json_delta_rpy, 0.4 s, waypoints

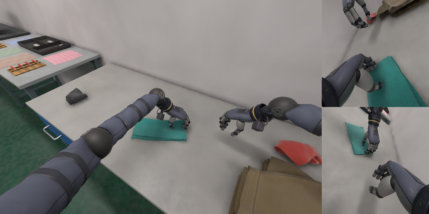R 521 -296 903, 0 0 -100, 77 64 0, 29, tips 15 25 124, 21 68 125, 4 69 125, -13 69 122, -28 71 109. L 608 -91 820, 0 -3 -100, 3 100 -3, 46, tips 15 -16 125, 21 -77 125, 4 -77 126, -13 -77 122, -28 -80 109. Base. Head 0 42. Camera 133 0 1389, 74 0 -67, 0 -100 0

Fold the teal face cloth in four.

{"right": {"position": {"x": 0.8, "y": -0.2, "z": -0.4}, "thumb": {"thumb_x": 0.1, "thumb_y": 0.1, "thumb_z": 0.0}, "index": {"index_x": -0.1, "index_y": 0.6, "index_z": 0.2}, "middle": {"middle_x": 0.0, "middle_y": 0.1, "middle_z": 0.0}, "ring": {"ring_x": 0.0, "ring_y": 0.1, "ring_z": 0.0}, "little": {"little_x": 0.1, "little_y": 0.1, "little_z": 0.0}}, "left": {"position": {"x": 0.3, "y": 5.6, "z": -4.1}, "rotation": {"roll": 0.0, "pitch": 0.2, "yaw": 0.0}, "grip": 0.33, "thumb": {"thumb_x": -0.1, "thumb_y": -7.1, "thumb_z": -0.1}, "index": {"index_x": -0.1, "index_y": 8.2, "index_z": 0.6}, "middle": {"middle_x": 0.0, "middle_y": 8.9, "middle_z": 0.1}, "ring": {"ring_x": 0.0, "ring_y": 9.7, "ring_z": 0.0}, "little": {"little_x": 0.0, "little_y": 9.1, "little_z": 0.0}}}
